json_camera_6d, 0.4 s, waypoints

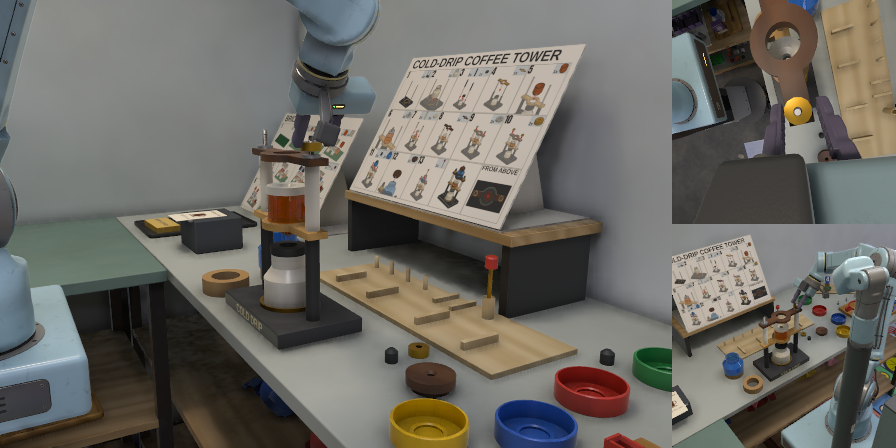R -45 -117 809, -26 66 71, 90 -9 42, 32. Camera 1146, 0 -98 -21
{"arm": {"position": [-0.045, -0.117, 0.809], "rotation": [-0.342, -0.749, 0.568, 0.903, -0.093, 0.420], "gripper": 0.032}}

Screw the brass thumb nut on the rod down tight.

{"arm": {"position": [-0.047, -0.116, 0.808], "rotation": [-0.352, -0.722, 0.595, 0.903, -0.094, 0.420], "gripper": 0.041}}
